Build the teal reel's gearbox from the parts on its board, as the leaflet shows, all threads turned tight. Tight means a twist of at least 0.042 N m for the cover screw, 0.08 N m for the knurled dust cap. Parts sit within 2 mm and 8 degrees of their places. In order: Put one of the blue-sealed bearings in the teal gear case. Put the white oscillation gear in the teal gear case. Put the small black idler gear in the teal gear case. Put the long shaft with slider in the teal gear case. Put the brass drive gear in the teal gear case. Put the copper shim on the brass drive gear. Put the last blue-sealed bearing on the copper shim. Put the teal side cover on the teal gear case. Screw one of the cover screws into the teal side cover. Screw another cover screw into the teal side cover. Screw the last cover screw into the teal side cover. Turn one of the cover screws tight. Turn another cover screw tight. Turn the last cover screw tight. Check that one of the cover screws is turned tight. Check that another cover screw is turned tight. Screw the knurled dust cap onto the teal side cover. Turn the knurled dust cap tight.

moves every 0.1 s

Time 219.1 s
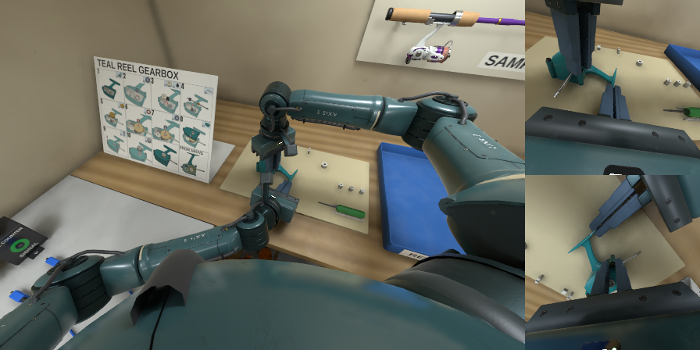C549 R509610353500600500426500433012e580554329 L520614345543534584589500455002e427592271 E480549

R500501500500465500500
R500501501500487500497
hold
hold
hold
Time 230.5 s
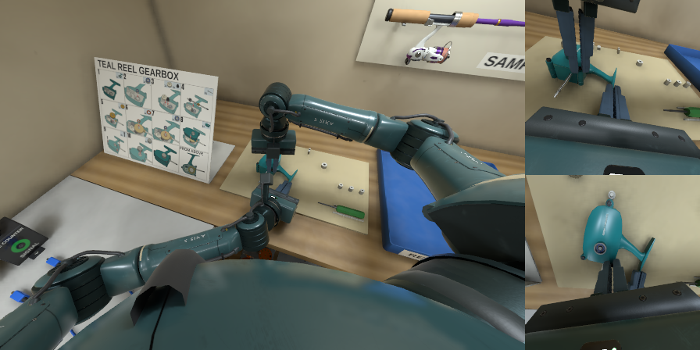C549 R509611353500600500599500486005e579564327 L520615345543534584589500455002e427592271 E480549

R500502501500527500500
hold
hold
R500502500500501500500
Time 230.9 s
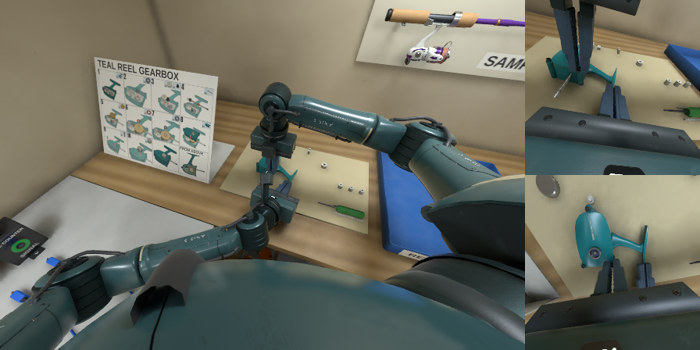C548 R509611353500600500593500463005e579565326 L520615345543534584589500455002e427592271 E480549

hold
hold
R500500500
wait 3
R500500500500500500510
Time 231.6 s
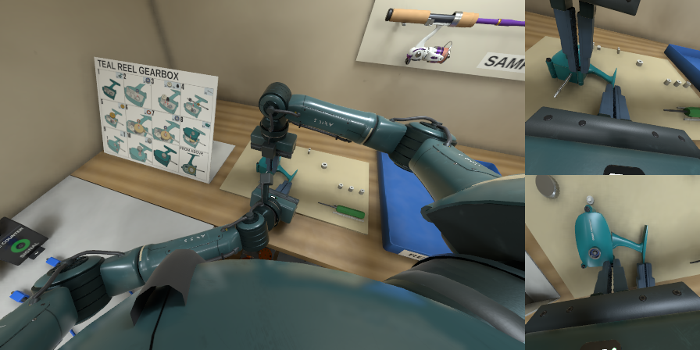C549 R509611353500600500593500463005e579565326 L520615345543534584589500455002e427592271 E480549

R500500500500500500507
hold
hold
hold
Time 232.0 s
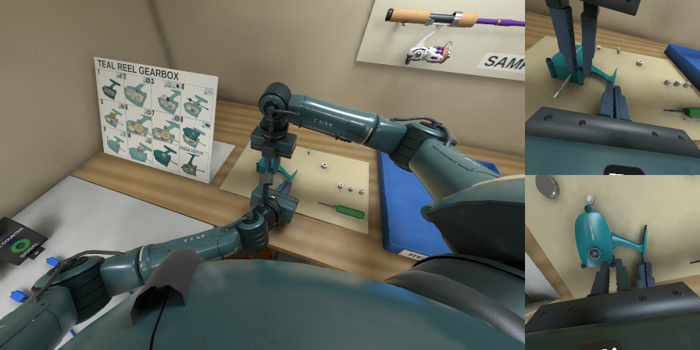C549 R509611353500600500593500463012e579565326 L520615345543534584589500455002e427592271 E480549

hold
R499497501
R497494502
R491490506
R484489510
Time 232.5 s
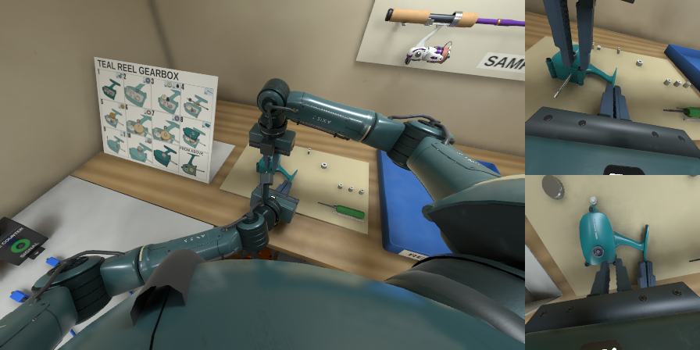C549 R508608354500600500593500463012e577564327 L520615345543534584589500455002e427592271 E480549

R479493512
R479499512
R484503510
R491505506
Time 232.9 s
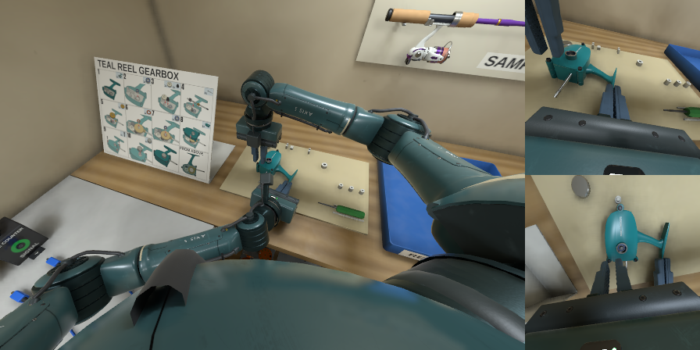C549 R499607359500600500593500463012e567563330 L520615345543534584589500455002e427592271 E480549

hold
R499501500
hold
hold
R500503501
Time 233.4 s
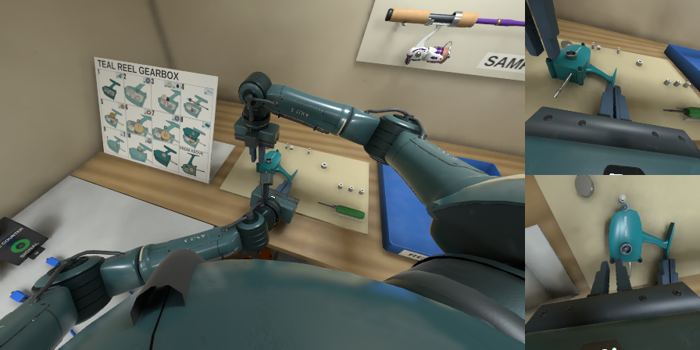C549 R498608360500600500593500463012e567564330 L520615345543534584589500455002e427592271 E480549

R500506502
R500507501500499500500
R500506500
R500504500
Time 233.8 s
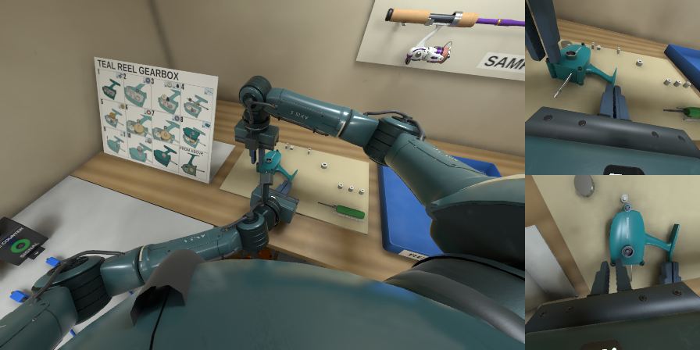C549 R498610360500600500593500464012e566564330 L520615345543534584589500455002e427592271 E480549

hold
hold
R500500500500500500487
hold
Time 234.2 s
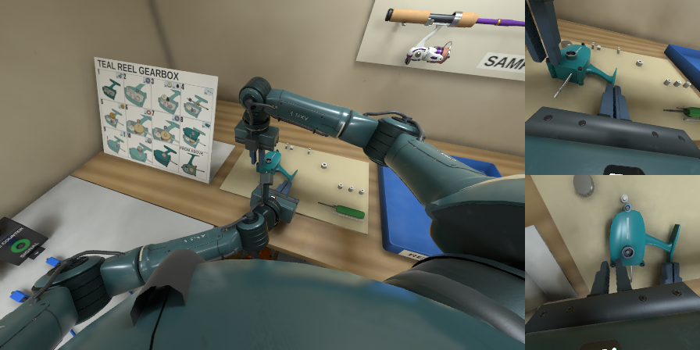C549 R498611360500600500593500464012e566565330 L520615345543534584589500455002e427592271 E480549

hold
hold
hold
hold
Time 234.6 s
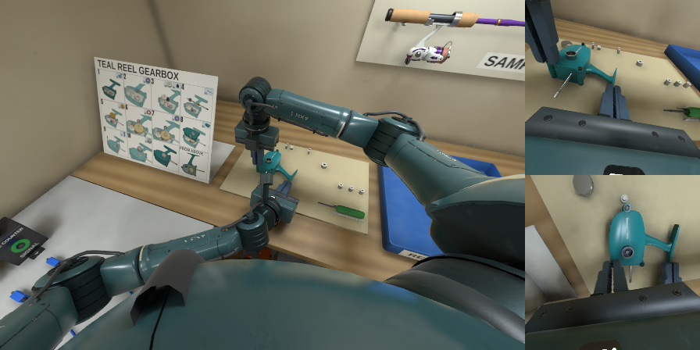C549 R498611360500600500593500464005e566565330 L520615345543534584589500455002e427592271 E480549

R500500500500507501500
R500500500500514501500
R500500500500517500500
R499500500500518500500
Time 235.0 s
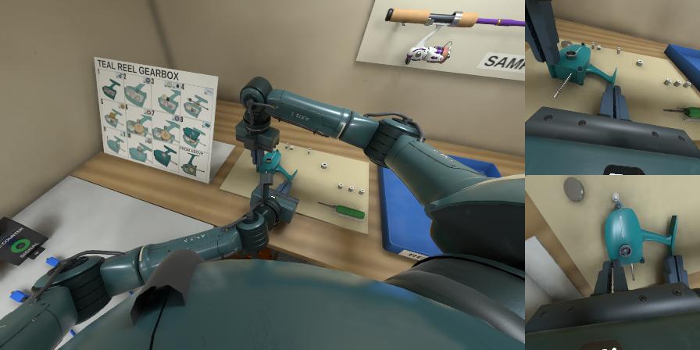C549 R498611360500600500586500449005e567565330 L520615345543534584589500455002e427592271 E480549

R499500500500518500500
R499500500500516500500
R499500500500510500500
hold
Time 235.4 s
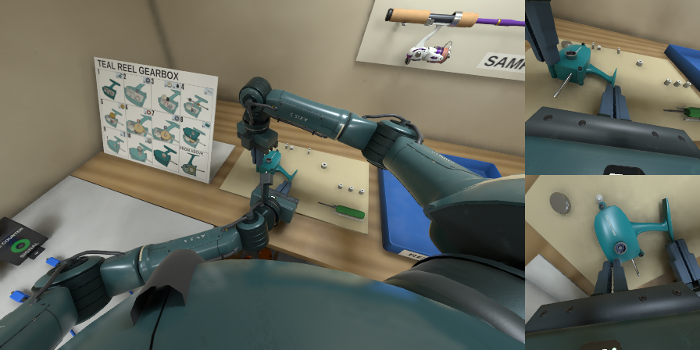C549 R498611360500600500573500431005e566566329 L520615345543534584589500455002e427592271 E480549

hold
R500500501500500501510
R500500501500500501507
hold
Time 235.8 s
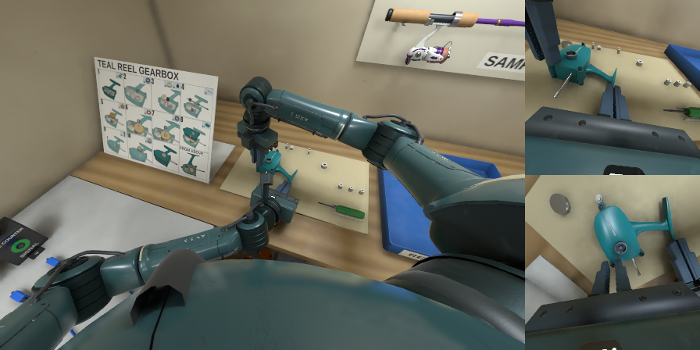C549 R498611360499600500572500431012e566566329 L520615345543534584589500455002e427592271 E480549

R500501500
hold
hold
R500500500500500500488
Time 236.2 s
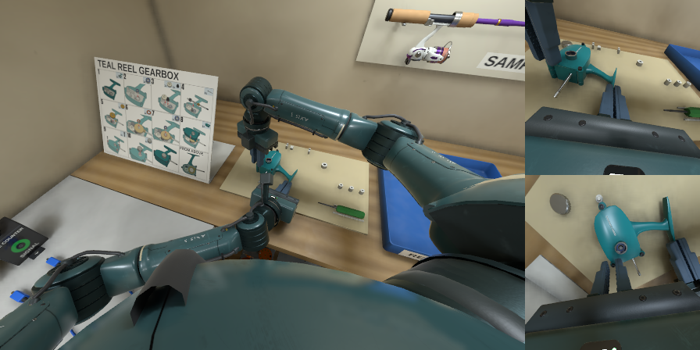C549 R498611360499600500572500431012e566566329 L520615345543534584589500455002e427592271 E480549

hold
hold
hold
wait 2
R500500500501509500500
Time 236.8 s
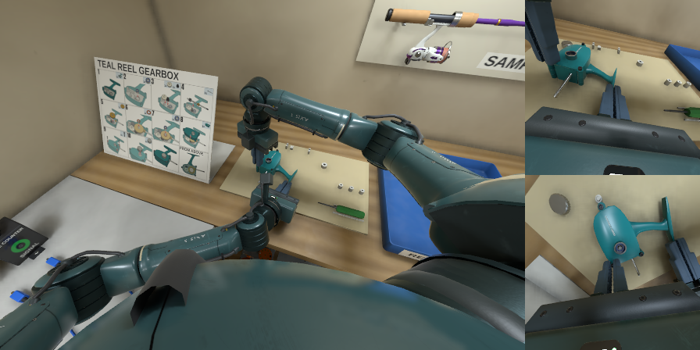C549 R498611360499600500572500431005e566566329 L520615345542534584589500455002e427592271 E480549

R500500500501519500500
R499500500500523500500
R499500500499523500500
R500500500500493500500
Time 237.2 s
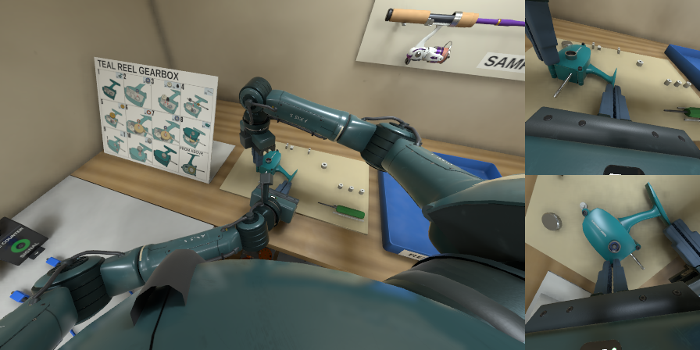C549 R498611360500600500548500413005e566567329 L520615345542534584589500455002e427592271 E480549

hold
hold
L500500500
hold
R500500500500503500500
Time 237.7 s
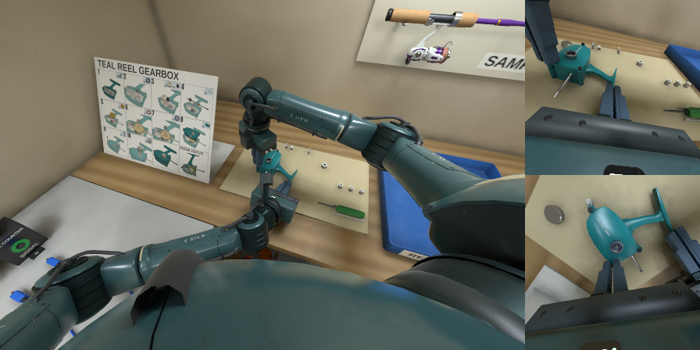C549 R499611360500600500561500420005e566567329 L520615345543534584589500455002e427592271 E480549

R500500500500509500500
R500500500500514500500
R500500500500516500500
R500500500500517500500
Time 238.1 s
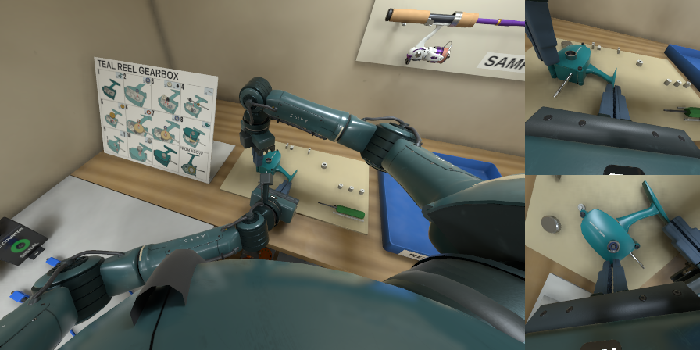C549 R499611360500600500546500411005e566567329 L520615345543534584589500455002e427592271 E480549

R500500500500517501500
R500500500500514501500
R500500500500508500500
hold
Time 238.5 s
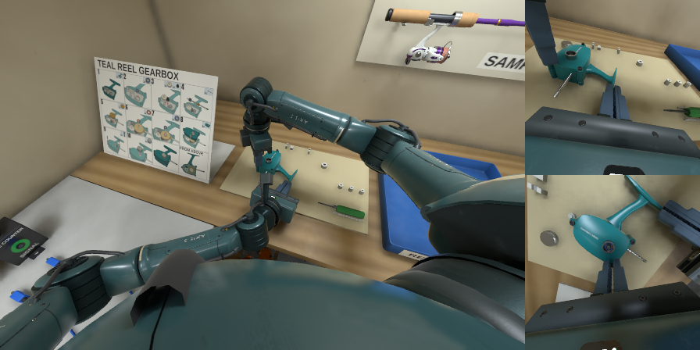C549 R499611360500600500528500404005e566568328 L520615345543534584589500455002e427592271 E480549

hold
R500500500501500500510
R500500500501500500507
R500500500500500500500
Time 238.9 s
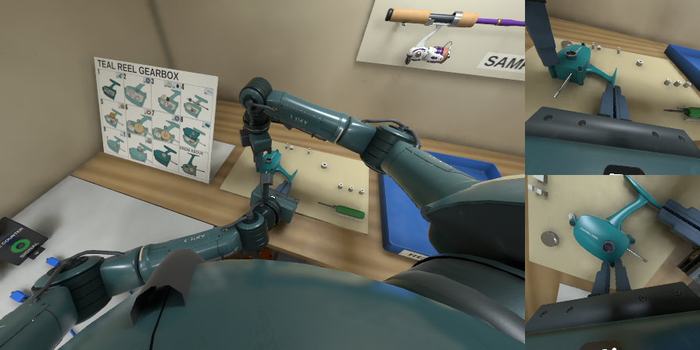C549 R499611360500600501528501404013e566568328 L520615345543534584589500455002e427592271 E480549

hold
hold
hold
R500496501500498500500
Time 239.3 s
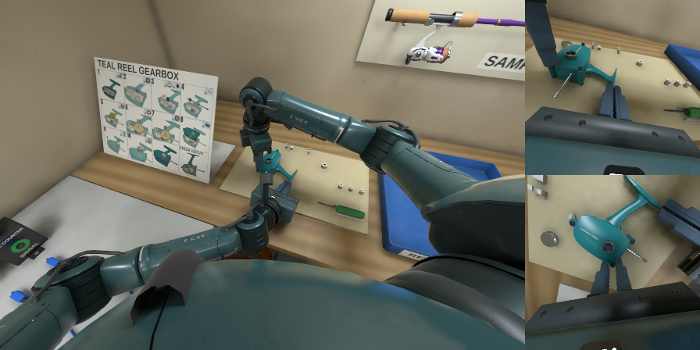C549 R499611360500600501528501404012e566568328 L520615345543534584589500455002e427592271 E480549

R502491502500495500500
R505488504500485500500
R509489507500473500500
R513492511500461499500
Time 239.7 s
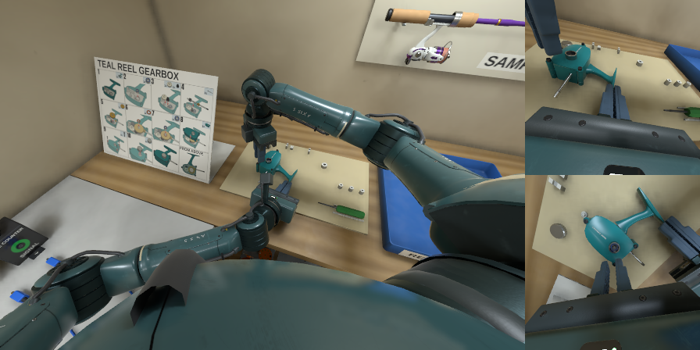C549 R501606362499600501549501413012e567565329 L520615345543534584589500455002e427592271 E480549

R515497514500454499500
R515498515500450500500
R517499515500448500500
R516499515500447500500
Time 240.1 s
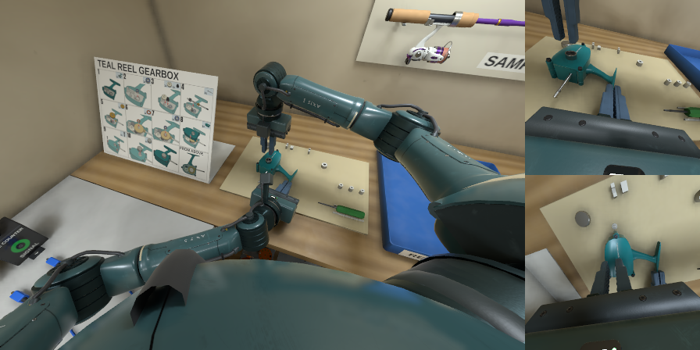C549 R507605368499600500594501466012e572561330 L520615345543534584589500455002e427592271 E480549

R516500515500449499500
R514502513501454499500
R512504511501461500500
R508506507500474500500
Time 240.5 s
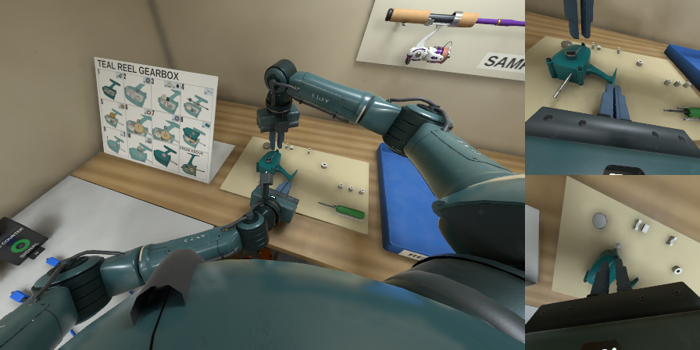C549 R513606373500600501596500526012e575558330 L520615345543534584589500455002e427592271 E480549

R504506504500486500500
R502505502
hold
R500500500500500500500
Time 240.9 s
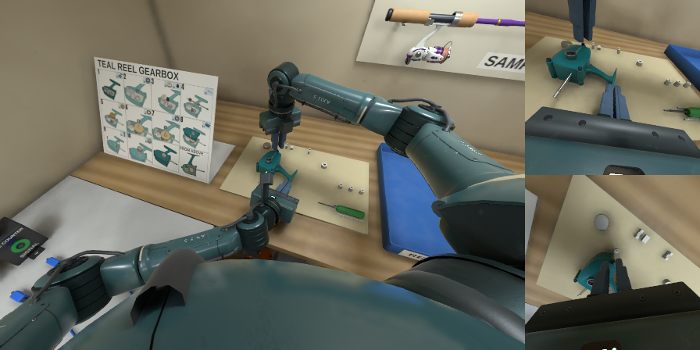C549 R514608375499600501590500544012e575558330 L520615345543534584589500455002e427592271 E480549

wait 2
R499503500500500499500
R499506500
R499507500
R500506501
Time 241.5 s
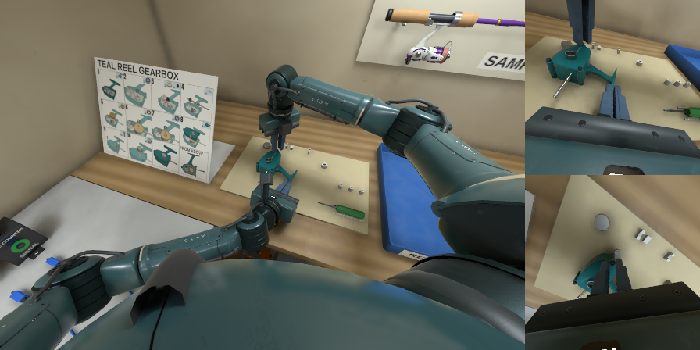C549 R514610375500600501590499544012e574559330 L520615345543534584589500455002e427592271 E480549

hold
hold
hold
R499500500499500500488
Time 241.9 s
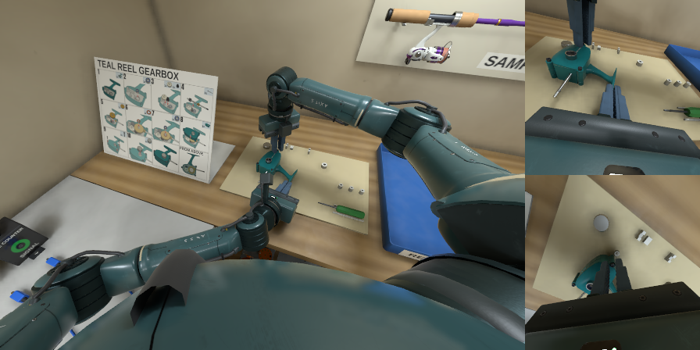C549 R514611375500600501590499544012e574559330 L520615345543534584589500455002e427592271 E480549

hold
hold
hold
hold
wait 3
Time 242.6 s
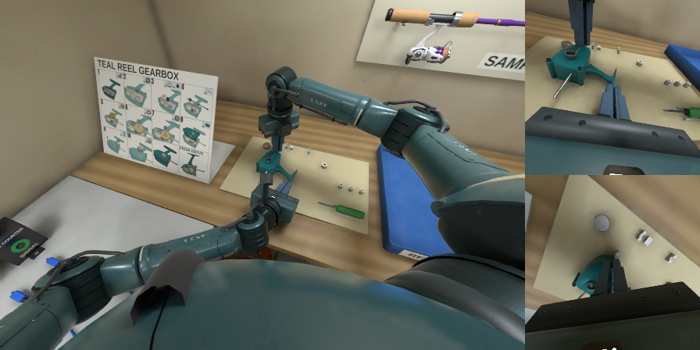C549 R514611375500600500590500544005e574559330 L520615345543534584589500455002e427592271 E480549

R500500500501511500500
R500500500501522500500
R500500499500527500500
R500500500500528500500
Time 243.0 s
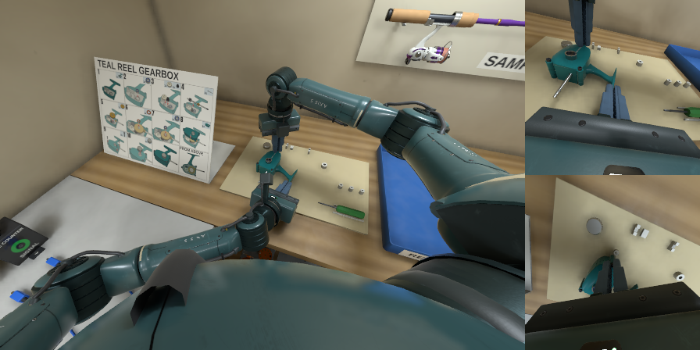C549 R514611375501600500598499520005e574560330 L520615345543534584589500455002e427592271 E480549

R500500500500527500500
R500500500500525500500
R500500500500516500500
hold
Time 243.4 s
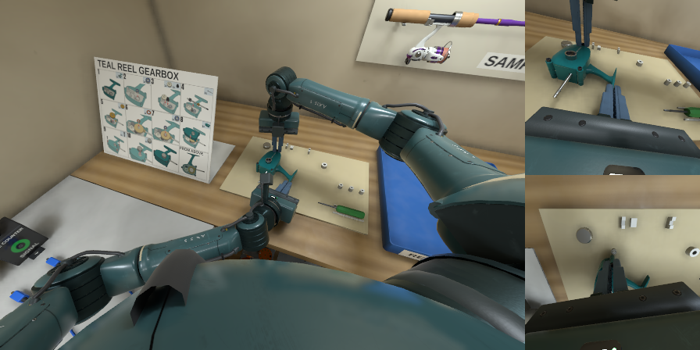C549 R514611375501600500599499486005e573561329 L520615345543534584589500455002e427592271 E480549

R500500500500501500500
hold
R500500500500500500510
R500500500500500500507
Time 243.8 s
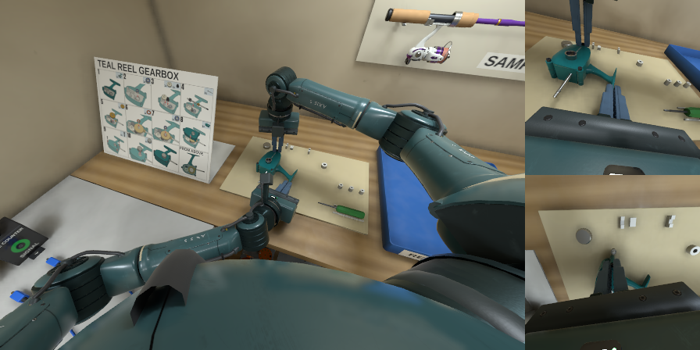C549 R514611375501600500599499485010e573561329 L520615345543534584589500455002e427592271 E480549

hold
hold
hold
hold
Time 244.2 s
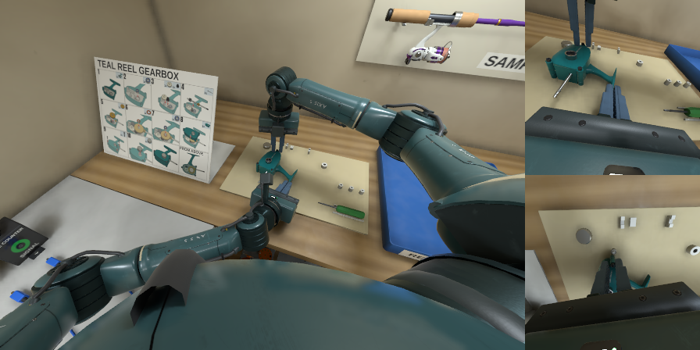C549 R514611375501600500599499485012e573561329 L520615345543534584589500455002e427592271 E480549

R500500500500500500488
hold
hold
hold
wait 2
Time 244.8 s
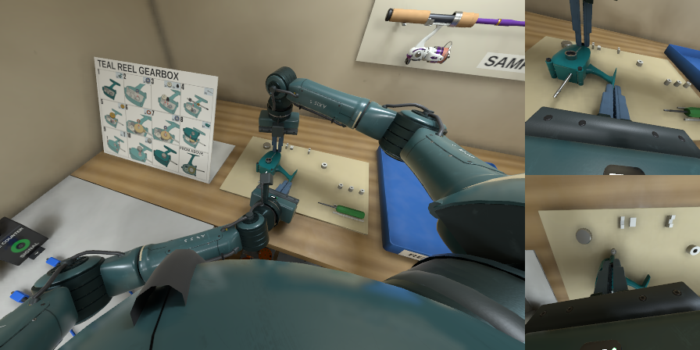C549 R514611375501600500599499485005e573561329 L520615345543534584589500455002e427592271 E480549

R500500500500510500500
R500500500500519501500
R500500500500523501500
R500500500500493499500
